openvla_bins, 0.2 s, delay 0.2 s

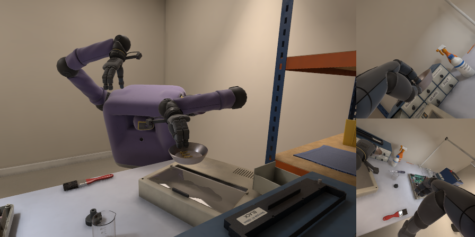R -246 -127 771, -2 98 19, -22 18 -96, 83, tips 17 -11 104, 26 92 107, 7 92 107. L 10 73 559, 23 88 -42, -23 47 85, 0, tips 17 -35 104, 26 -47 106, 7 -47 106. Camera 390, 2 -98 -18

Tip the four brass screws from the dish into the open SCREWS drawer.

128 128 128 128 128 128 255 128 128 128 128 128 128 128 128 128 150 127 129 141 110 112 0 128 128 128 128 128 128 128 128 128
